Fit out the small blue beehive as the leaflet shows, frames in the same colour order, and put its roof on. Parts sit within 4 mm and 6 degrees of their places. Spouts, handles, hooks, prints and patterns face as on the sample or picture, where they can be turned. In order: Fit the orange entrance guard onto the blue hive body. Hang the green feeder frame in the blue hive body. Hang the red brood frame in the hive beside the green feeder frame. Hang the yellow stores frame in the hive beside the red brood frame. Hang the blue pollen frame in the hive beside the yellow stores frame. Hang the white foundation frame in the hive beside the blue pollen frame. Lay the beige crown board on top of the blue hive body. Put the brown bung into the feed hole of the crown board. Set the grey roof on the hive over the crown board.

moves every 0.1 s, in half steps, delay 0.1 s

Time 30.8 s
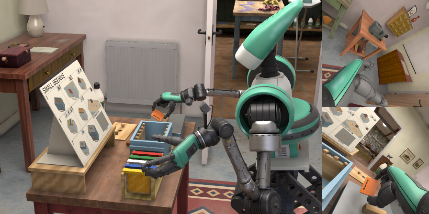C520 R499704769451586515416449517033t515514625i515578625m506545563r490542556l478542551e624683785 L493652559407517531522459589096t515512623i521394624m504394625r487393622l472396602e583708580

R523498491520468506500
R523498491520470506500
R523496491522470507500
R523500491522470507500
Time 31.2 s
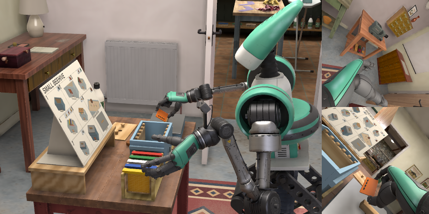C520 R504703767443581515418444489033t515514625i515578625m506545563r490542556l478542551e631670790 L492652559407517531522459589096t515512623i521394624m504394625r487393622l472396602e583709580

R521500490522470507500
R520502491523470508500
R522502492523472508500
R523502491523474508500
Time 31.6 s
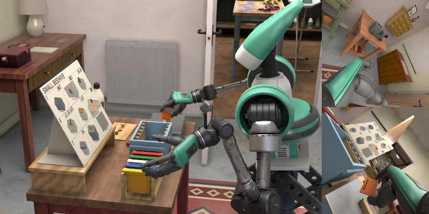C520 R508702765435575515427444462033t515514625i515578625m506545563r490542556l478542551e636663791 L493652559407517531522459589096t515512623i521394624m504394625r487393622l472396602e583709580

R523502491523472508500
R522502492525472509500
R522504492525472509500
R522504492525474506500
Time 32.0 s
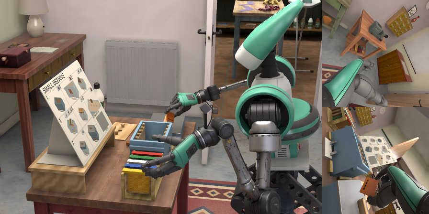C520 R513703763427567514441449438033t515514625i515578625m506545563r490542556l478542551e640660791 L493652559407517531522459589096t515512623i521394624m504394625r487393622l472396602e583709580

R522502492525474506500
R522502492525472509500
R522502492525472509500
R520502494523474508500e513504494
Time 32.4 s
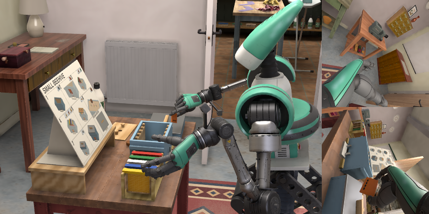C520 R518703762420559510461461417033t515514625i515578625m506545563r490542556l478542551e643656790 L493652559407517531522459589096t515512623i521394624m504394625r487393622l472396602e583709580

R520502494523474508500e515516491
R520502494525474509500e516520489
R522504492526472507500e510514492
R520504487526474507500e507514493
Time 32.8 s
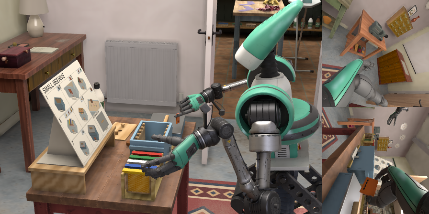C520 R522703760415552505478474406033t515514625i515578625m506545563r490542556l478542551e646659789 L493652559407517531522459589096t515512623i521394624m504394625r487393622l472396602e583709580

R518508476525476509500e506512494
R512512455522478510500e497504501
R502516435521484509500
R495520423516492508500
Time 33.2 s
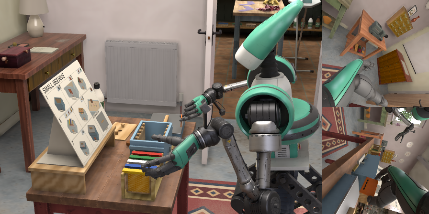C520 R525705754411546499497492400033t515514625i515578625m506545563r490542556l478542551e647661788 L493652559407517531522459589096t515512623i521394624m504394625r487393622l472396602e583709580

R490520422509500508500
R488518426506504506500
R488516440504506505500
R491512459501506503500
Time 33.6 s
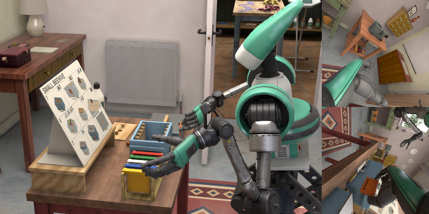C520 R523709738409541501499501400033t515514625i515578625m506545563r490542556l478542551e638657792 L493652559407517531522459589096t515512623i521394624m504394625r487393622l472396602e583708580

R492508471499506502500
R493508474499506502500t502514498r500501500
R493508474501504503500
R493508474501504503500
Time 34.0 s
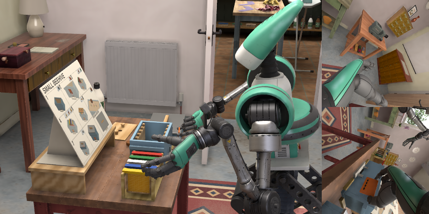C520 R521711730408539505495501400033t515514625i515578625m506545563r490542556l478542551e631658794 L493652559407517531522459589096t515512623i521394624m504394625r487393622l472396602e583708580

R491508470499506502500
R483514453499510502500
R473518438500512504500
R472516444501510506500
